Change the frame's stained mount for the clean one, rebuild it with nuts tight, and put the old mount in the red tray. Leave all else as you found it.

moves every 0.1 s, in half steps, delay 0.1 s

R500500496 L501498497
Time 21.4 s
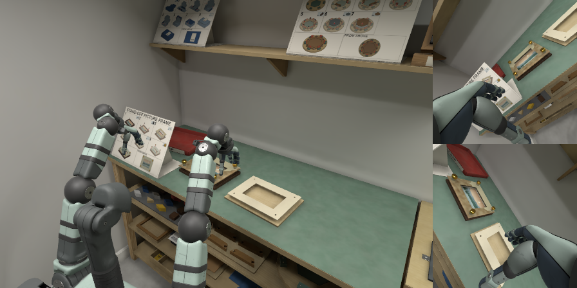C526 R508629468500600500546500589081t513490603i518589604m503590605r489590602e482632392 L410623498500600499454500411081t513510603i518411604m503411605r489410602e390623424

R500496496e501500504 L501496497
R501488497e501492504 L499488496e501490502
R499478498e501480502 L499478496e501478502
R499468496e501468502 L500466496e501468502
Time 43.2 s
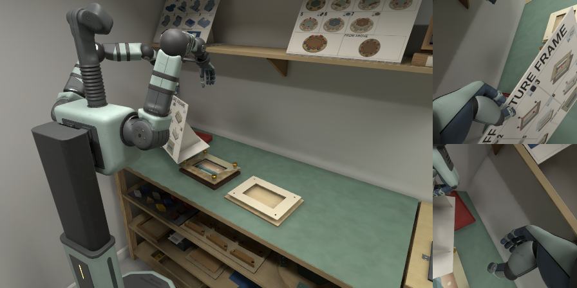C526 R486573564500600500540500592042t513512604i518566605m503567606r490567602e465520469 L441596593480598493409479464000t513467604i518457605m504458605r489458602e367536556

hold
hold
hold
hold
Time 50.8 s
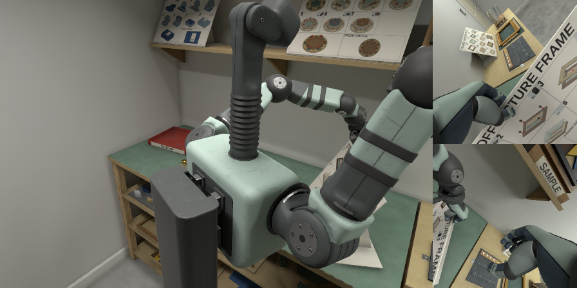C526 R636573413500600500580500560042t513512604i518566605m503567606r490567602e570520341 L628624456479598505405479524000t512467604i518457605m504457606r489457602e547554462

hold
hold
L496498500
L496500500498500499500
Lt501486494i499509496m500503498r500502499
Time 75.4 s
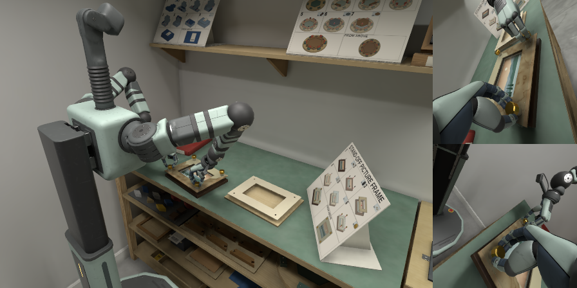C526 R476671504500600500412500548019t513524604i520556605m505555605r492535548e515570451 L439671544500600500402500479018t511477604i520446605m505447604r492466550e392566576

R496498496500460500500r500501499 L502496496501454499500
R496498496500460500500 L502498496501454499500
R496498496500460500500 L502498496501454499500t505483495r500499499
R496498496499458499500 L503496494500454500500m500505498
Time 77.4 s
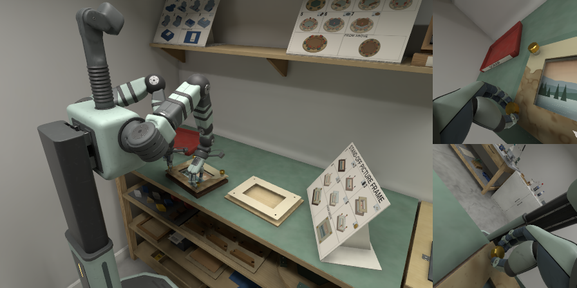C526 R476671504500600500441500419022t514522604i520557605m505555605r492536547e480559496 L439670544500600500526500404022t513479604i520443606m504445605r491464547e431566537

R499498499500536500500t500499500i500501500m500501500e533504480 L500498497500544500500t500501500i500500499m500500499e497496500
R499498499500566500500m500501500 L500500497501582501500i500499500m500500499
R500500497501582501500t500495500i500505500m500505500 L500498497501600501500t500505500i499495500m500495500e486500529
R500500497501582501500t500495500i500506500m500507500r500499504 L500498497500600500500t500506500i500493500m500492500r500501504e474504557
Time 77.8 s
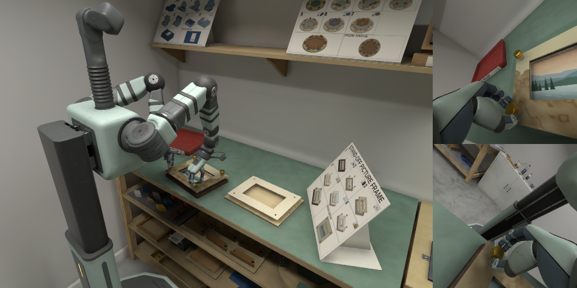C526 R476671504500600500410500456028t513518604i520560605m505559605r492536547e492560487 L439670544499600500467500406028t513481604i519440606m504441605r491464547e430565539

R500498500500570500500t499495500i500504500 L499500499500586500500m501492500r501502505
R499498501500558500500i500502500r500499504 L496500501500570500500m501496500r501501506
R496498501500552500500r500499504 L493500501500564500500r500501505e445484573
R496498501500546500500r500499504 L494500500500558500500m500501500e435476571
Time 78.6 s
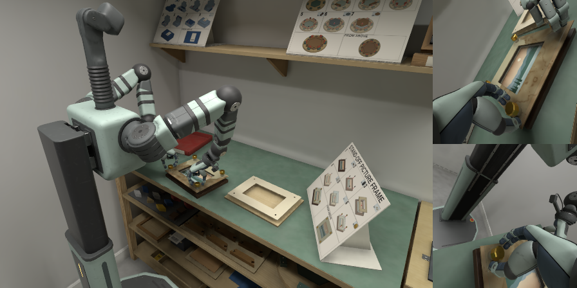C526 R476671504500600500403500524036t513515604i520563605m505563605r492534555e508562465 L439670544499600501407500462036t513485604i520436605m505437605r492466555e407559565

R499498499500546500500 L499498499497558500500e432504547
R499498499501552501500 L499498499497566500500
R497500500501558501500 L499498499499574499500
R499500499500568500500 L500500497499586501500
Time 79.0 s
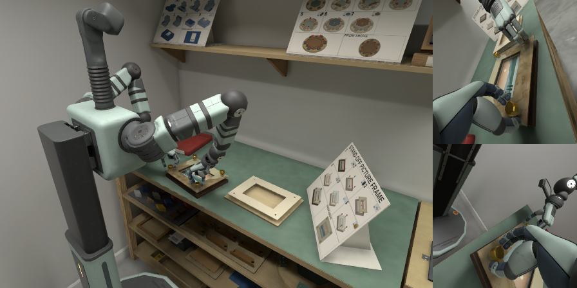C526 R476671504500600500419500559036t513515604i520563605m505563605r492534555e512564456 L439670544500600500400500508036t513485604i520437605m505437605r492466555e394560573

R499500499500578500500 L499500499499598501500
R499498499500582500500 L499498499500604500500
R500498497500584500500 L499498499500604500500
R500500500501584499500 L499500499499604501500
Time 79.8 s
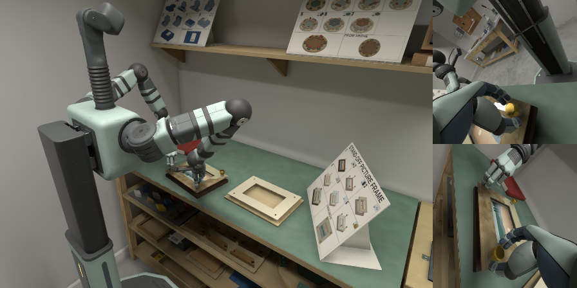C526 R476671504500600500519500598036t513515604i520563605m505563605r492534555e513568457 L439670544500600500492500600036t513485604i520437605m505437605r492466555e409560564

R496500501501530499500 L496500498500536500500
L497498500500512500500
hold
hold
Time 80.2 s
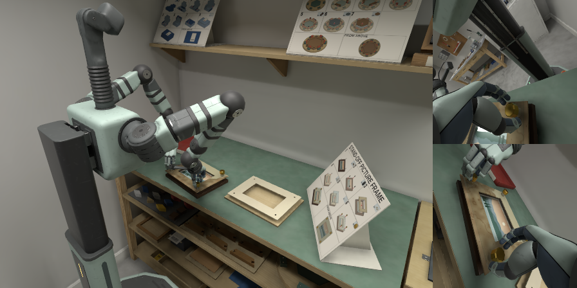C526 R476671504500600500532500595036t513515604i520563605m505563605r492534555e510566465 L439670544500600500508500600036t513485604i520437605m505437605r492466555e413560561

Rt500502500i500499500m500499500 Lt500498500i500502500m500501500
Rt500505500i500496500m500496500 L499500499t500495500i500505500m500505500
Li500505500m500504500
Rt500504500i500496500m500496500 Lt500496500i500505500m500504500
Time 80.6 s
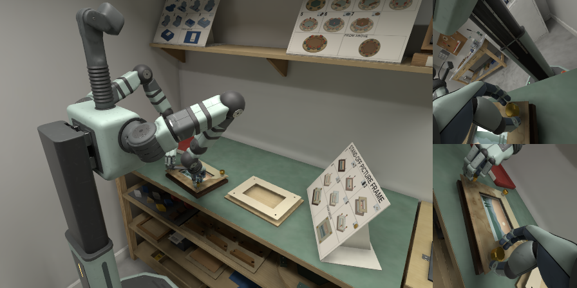C526 R476671504500600500532500595029t513518604i520560605m505560605r492534555e510566465 L439670544500600500508500600029t513482604i520441605m505440605r492466555e413560561

Rt500503500i500496500m500496500 Lt500496500i500505500m500504500
Rt500499500i500496500m500496500 Lm500504500
R499498499t500498500i500496500m500496500 Lt500496500m500504500
Rt500503500i500501500m500501500 Lt500496499i500502499m500501500
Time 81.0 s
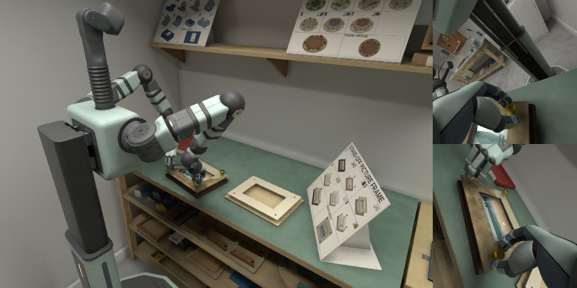C526 R476671504500600500532500595024t513518604i520555605m505555605r492534555e510566465 L439670544500600500508500600022t513479605i520445605m505445605r492466555e413560561

Rt501511498i499498499m500498499r500500498 Lt500491498i499505499m500502499r500500498
Rt501518496i499494499m500494498 Lt501488497i499506498m500503498
Rt502519495i499493498m500493497r500500497 Li499506498m500504498r500500497
Ri499493498m500493498 Lt501486497i499508498m500505499
Rt502518495i499492498m500492498r500500498 Lt501486496m500505499r500500498
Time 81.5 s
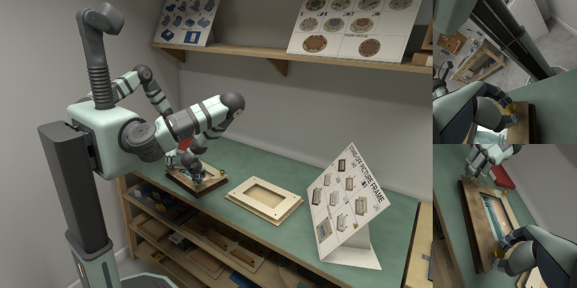C526 R476671504500600500532500595019t513522604i520554605m505554605r492534552e510566464 L439670544500600500508500600020t513478604i520446605m505445605r492466552e413560561

Rr500500498 Lr500500498
Rr500500498 L497500500t501485496m500505498r500500498
R497500500i499493498m499493497r500500498 Lr500500498
L499500501i499508498m500506498r500500498
Rr500501498 Lr500499498
R499500499500496500500 L497500500500494500500t501485495i499509497
R499500499499476501500 L497500500500474500500r500499499
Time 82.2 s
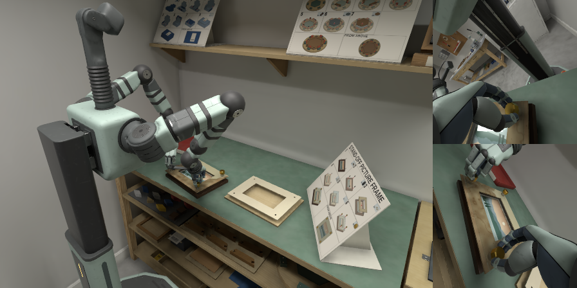C526 R476671504500600500531500595019t512522604i520554605m505553605r492535549e510567463 L439670544500600500508500600019t513477604i520446606m505445605r492466548e412561561

R499500499500454500500r500501499 L500500500501456499500
R497500500501444499500 L500500500501446499500r500499499
R497500500500434500500 L497500500501434499500t502483495i498509497m499508497e448500538
R497500500499416499500 L499500501500418500500
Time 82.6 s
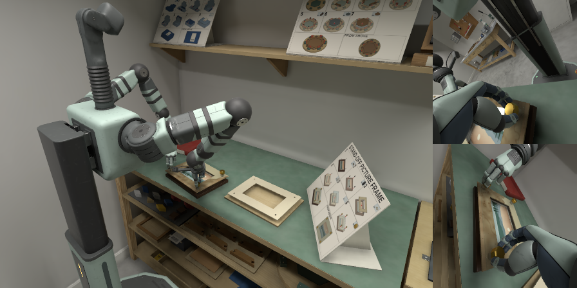C526 R476671504500600500491500600019t513522604i520554605m504553605r492536548e514568450 L439670544500600501467499594019t512477604i520446605m505445605r492464547e403560568

R497500500499404499500 L499500501499406499500
R497500500500400500500e492484521 L499500501501402499500m500507497
R497500500500398500500 L499500501501400499500t503483495
R497500500500398500500 L499500501501400499500
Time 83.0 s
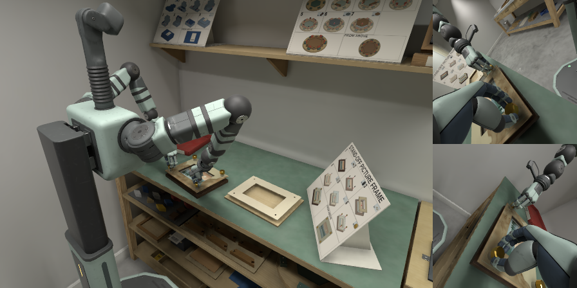C526 R476671504500600500434500575019t514522604i520554605m504553604r492536548e512565453 L439670544500600500418500557019t513477604i520446605m505445605r492464547e393560573

R497500500499404499500t499518494 L499500501501406499500
R497500500499414499500 L499500501501416499500
R497500500500422500500 L499500501501422499500e539506483
R497500500499434501500 L499500499501434499500e539510483
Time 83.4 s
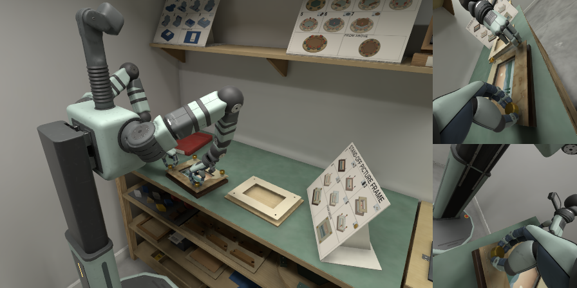C526 R476671504500600500401500515019t514523604i520555605m504553605r492536548e505561470 L439670544500600500400500493019t514477604i520446605m505445604r492464547e397560572

R497500500499446499500 L499500499501446499500e548508478
R496500498499452499500 L497500500500452500500e561508466
R497500500500454500500 L499500499500454500500e576506446
R497500500500452500500 L499498499500452500500
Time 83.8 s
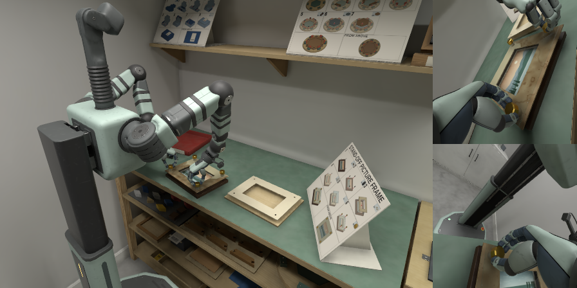C526 R476671504500600500403500475019t514523604i520555605m504554605r492536548e498560481 L439670544500600500411500454019t514477604i520446605m505445604r492464547e410562564

R496500498501450499500t498516495i499491497 L499498499501450499500e582514424
R496500498501450499500 L499498499501448499500e562528446
R497500500499450499500 L500498500501446499500
R497500500499464499500 L500498500501462499500
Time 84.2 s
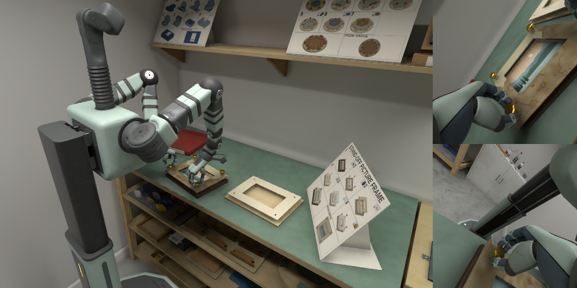C526 R476671504500600500422500437019t513523604i520555605m504554605r492536548e487559491 L439670544500600500437500422019t513477604i520446605m505445604r492464547e424566550

L499498499501482499500
R497500500500496500500
hold
Rt499515496i499492498m500494498r500500499 Lt502485496
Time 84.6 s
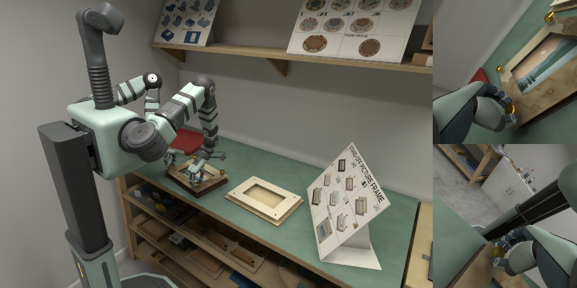C526 R476671504500600499427499432019t513523604i520555605m505554605r492536548e485559493 L439670544501600500443501418019t512477604i520446605m505445604r492464547e426566548

Rt499507498i499496499m500497499 Lt501493498i500504499m500503499
Rt500499500i500501500m500501500r500500501 Lt501500500i500499500m500499500
Rr500500501 L497498497t500501500
R499498501501502499500i500501500 L497498497500502500500i500499500m500499500
R500498500501518499500t500499500m500501500 L496498498501516501500t500501500i500499500e483500529
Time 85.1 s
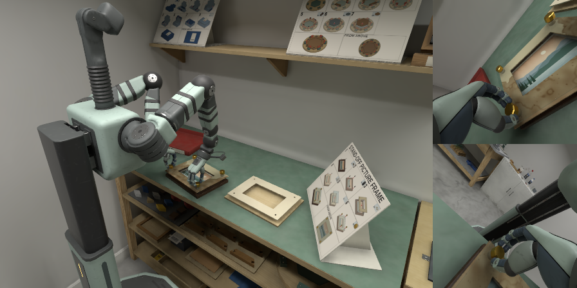C526 R476671504500600500427500432022t513521604i520557605m505555605r492536548e485559493 L439670544501600500443501418023t512479604i520444605m505443605r492464547e426566547

R499500499500538500500t500498500i500501500m500502500 L497500500500536503500t500502500i500498500m500498500e464492547
R499500499500550500500t500495500i500505500m500506500r500499501 L497502500499550501500t500505500i500494500m500494500r500501501e451476550
R499498499500552500500t500494500i500508500m500507500r500499504 L496500498500552500500t501506500i500493500m500493500r500501504e441468554
R499498499500550500500i500505500r500498505 L496498498500550500500m500496500r500502505e428476564
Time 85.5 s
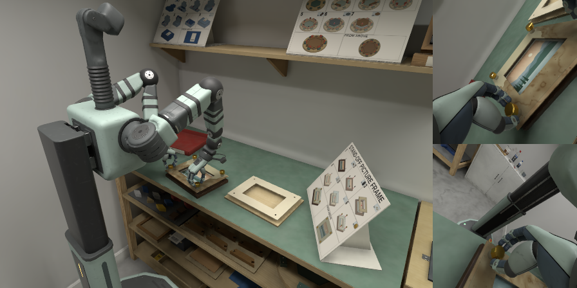C526 R476671504500600500409500459031t513517604i520562605m505561605r492535549e495560484 L439670544500600500420500440032t512483604i520439605m505438605r492465549e417562557

R497498497500548500500m501503500r500499505 L496498498500548500500t500502500r500501505e420484566
R499498499500548500500r500499504 L497498500500548500500r500501504e423492558
R499498499501548501500 L496500498499548501500r500500503e437496544
R499498499501556501500 L499498499499556501500e446498533
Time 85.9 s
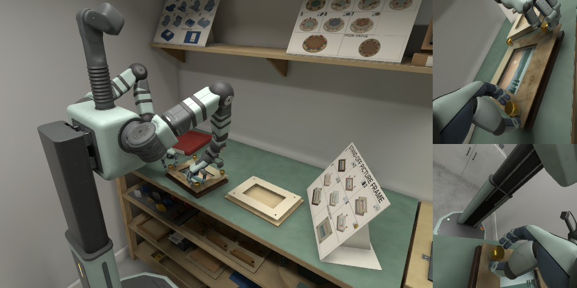C526 R476671504500600500400500495036t513515604i520564605m505564605r492533555e503561474 L439670544499600501404500472036t512485604i520436605m505437605r492466554e403559568

R499500499500568500500 L500498497499570501500
R500500497500578500500 L499498499499580499500
R499498499501588499500e536516418 L497498500499590499500
R499498499501596499500 L497500500500598500500
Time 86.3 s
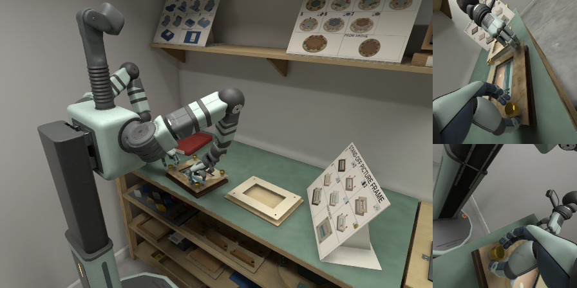C526 R476671504500600500414500550036t513515604i520564605m506564605r492533555e511563458 L439670544500600500404500529036t512485604i520436605m505437605r492466555e393560573

R500498497501600501500 L499500499499600501500
R500500497501600501500 L499500499499600501500
R499500499500600500500 L499500499499600501500
R500500500500596500500 L499498499500596503500
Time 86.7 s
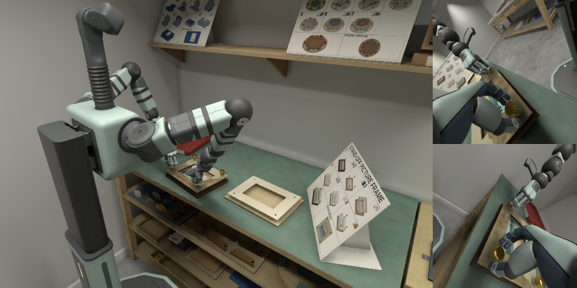C526 R476671504499600499480500598036t513515604i520564605m506564605r492533555e514568448 L439670544500600500458500591036t512485604i520436605m505437605r492466555e400559570

R499498501501580499500 L497498497499578501500
R497498500501564499500 L496500498499562501500
R497500500499556499500 L494500500500554500500
R497500500500544500500 L496498498500542500500
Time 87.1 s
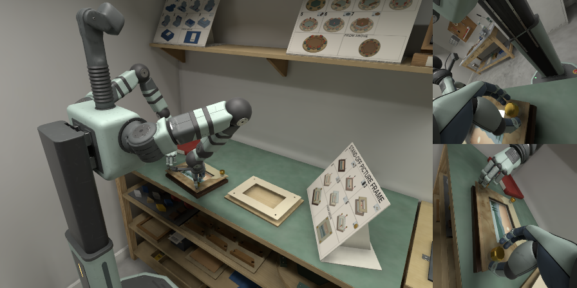C526 R476671504500600499523501597036t513515604i520564605m506564605r492533555e512568459 L439670544500600500499500600036t512485604i520436605m505437605r492466555e411560563

R499498501501522499500 L497498500500522500500
hold
hold
R497500497500500500500t500501500i500499500m500499500 Lt500499500i500502500m500501500
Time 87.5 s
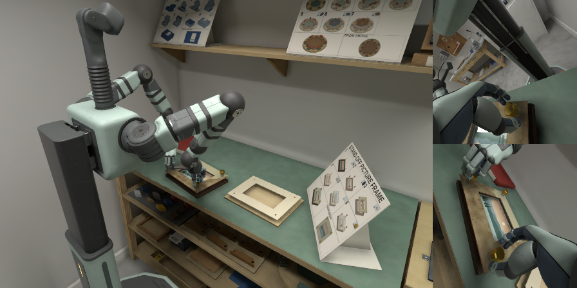C526 R476671504500600500532500595036t513515604i520564605m506564605r492533555e510566465 L439670544500600500509500600036t512485604i520436605m505437605r492466555e413560561

R499500499t500505500i500495500m500496500 L499500499t500495500i500505500m500504500
Rm500495500 Li500505500m500504500
Rt500504500i500495500m500495500 Lt500496500i500505500m500504500
Rt500504500i499495500m500495500 Lt500496500i500505500m500504500
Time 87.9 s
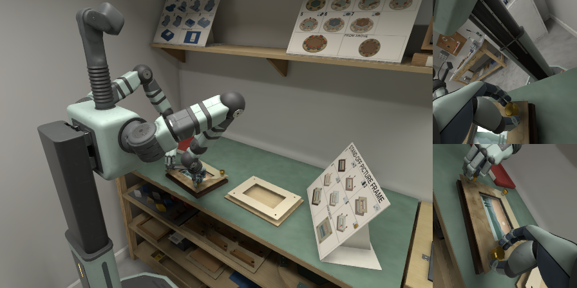C526 R476671504500600500532500595027t513519604i520559605m506559605r492533555e510566464 L439670544500600500509500600027t512481604i520442605m505441605r492466555e413560561

Ri500495500m500495500 Li500504500m500504500
Ri499500500m500499500 Lt500496500m500504500
Rt500508498i499498499m500498499r500501499 Lt500498500m500501500
Rt501515496i499495498m499496498r500500497 Lt501491498i499505499m500503499r500500499
Rt501517495i499493498m499494497 Lt501485495i499508497m500506497r500500497
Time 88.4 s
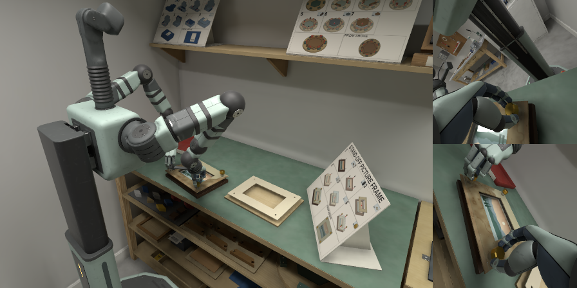C526 R476671504500600500532500595021t513521604i519556605m505555605r492534554e510566464 L439670544500600500509500600022t513479605i520444606m505444605r492466555e413560561

Rt501518495i499492498m500493498r500500498 Lt502483495i499509497m500507497
Rt501517495m500493498r500500498 Lt501488497i499508498m500506498
Rr500500498 Lr500500498
R500498500r500500498 Lr500500498
Rr500500498 Lr500500498
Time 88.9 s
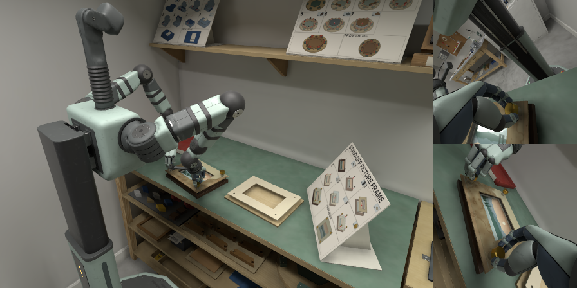C526 R476671504500600500532500595019t513522604i519555605m505554604r492534550e510566464 L439670544500600500509500600019t513477604i520446605m505445605r492466551e413560561

hold
R500500500500498500500r500501498 L499500501500498500500i499507498r500500498
R500500500500480500500 L499500501500480500500
R500498500500460500500e529520422 L500500500500458500500
R500498500501448499500 L500500500500448500500t501486496i498508498m500507498r500499499
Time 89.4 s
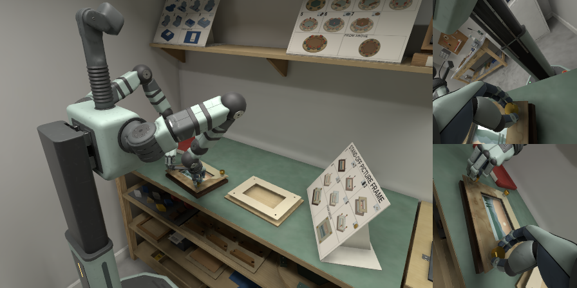C526 R476671504500600500523500597019t513522604i519555605m505554604r492535548e513568456 L439670544500600500498500600019t512477604i521446605m505444605r492466549e410560563

R499498501501438499500t500517495r500501499 L499500501501440499500t502484495i498509497m500508497
R499498501500422500500 L499500501501424499500t502482495i498510497
R499498501500406500500 L499500501501408499500t502483495r500499499
R499498501500400500500 L499500501501402499500t502484495i498509497
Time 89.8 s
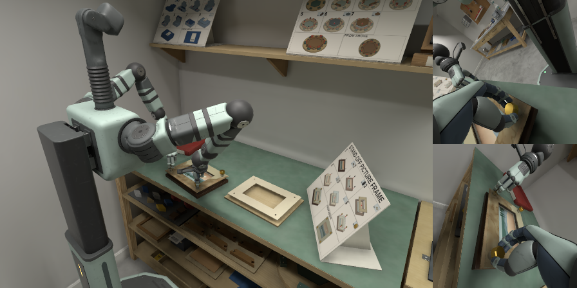C526 R476671504500600500472500596019t514523604i519555605m505554604r492536547e514567448 L439670544500600500449500586019t512477604i520446605m505445605r492465548e399559570

R497498500500398500500 L499500501501400499500t501486496m499507498
R497498500500398500500 L499500501501400499500t502484495
R497498500500400500500 L499500501500404497500m500508497
R497498500500410500500e472490575 L499500501500414497500
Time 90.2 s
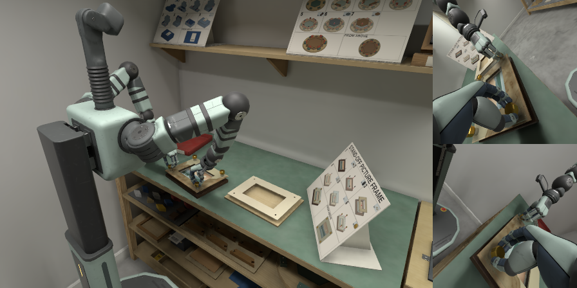C526 R476671504500600500414500551019t514523604i519555605m505554605r492536547e510563460 L439670544500600500404500529019t513477604i520446605m505445605r492464547e394560573

R497498500499420499500 L499500501501420499500e534504487
R497498500499432499500t498516495i499491498 L500500500503430500500t501486496m500507498e537506484
R497498500500442500500t498513496i500492498m500495498r500501500 L499500499501444499500t501484495m499507497e542508480
R497498500500452500500t498510497i500494498m500497498 L497500500500452500500t501483495e554506470
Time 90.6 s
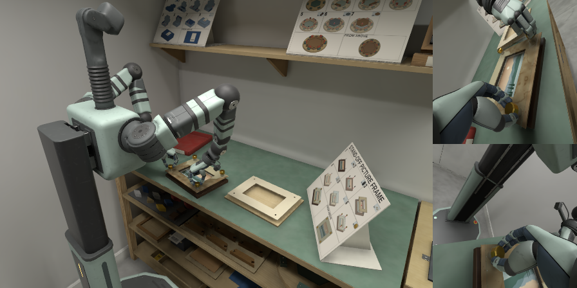C526 R476671504500600500400500496019t513523604i519555605m505554605r492536547e503561474 L439670544500600500404500474019t513477604i520446605m506445605r492464547e401561570

R497498500500454500500t498511497i499493498m500496498 L497500500500452500500t502483495e571504450
R499498499500454500500t499514496i499492498m500494498 L499498499500452500500m500508497
R497498500500452497500t499516495 L499498499501452499500i499510497e582510424
R497498500500450497500t500515496i499492498 L499498499501450499500e565526443
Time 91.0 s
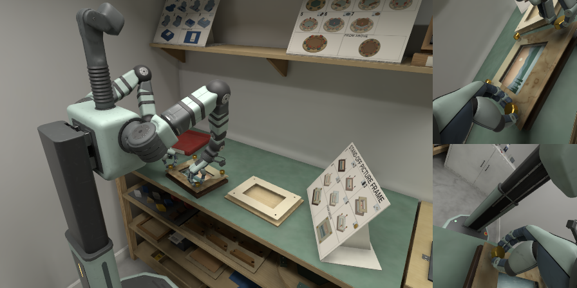C526 R476671504500600500410500457019t512523604i520555605m505555605r492537547e494560485 L439670544500600500421500439019t512477604i520446605m505445605r492464547e418562556

R497498500500450500500t499510497i499494498m500496498 L497498500501448499500e547532459
R497500500500458500500 L497498500501454499500
R497500500500478500500t500512497i498493498m500495498 L499498499501474499500
Rt500514496i498492498m500494498
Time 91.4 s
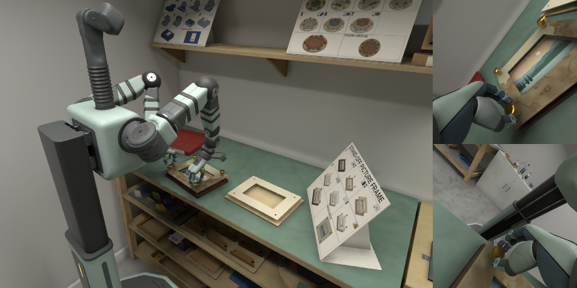C526 R476671504500600500426500433019t512523604i520555605m505555604r492537547e486559492 L439670544500600500441500419019t511477604i521447605m505445605r492464547e426566548

Rt500516495i498491497m500493497 Lt504484495i498508498e495502510
R497498500t500511497i499493498m500495499 L497498500
Rt500510497m500496499
Rt500506498i500496499m500497499 Lt502490497i499505498m500505498
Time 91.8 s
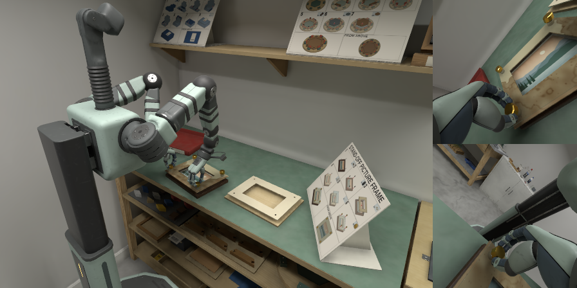C526 R476671504499600500426499433019t513523604i520555605m505555605r492537547e486559492 L439670544501600500442500418019t512477604i520446605m505445605r492464547e425567549

Rt500501500i500499500m500499500 Lt500498500i500501500m500501500
Rt499500500i500501500m500500499 Lt499500500i501500500m500499500
Rt499500500m500501500 Lt499500500i500499500
Rt499500500i499501500 Lt500500499m500499500
Rt500499500m500501500 Lt500501500i500499500m500499500
Rt500496500i500504500m500504500 Lt500504500i500496500m500496500
Rt500494500i500507500m500507500r500498503 Lt501507500i500492500m500493500r500501503
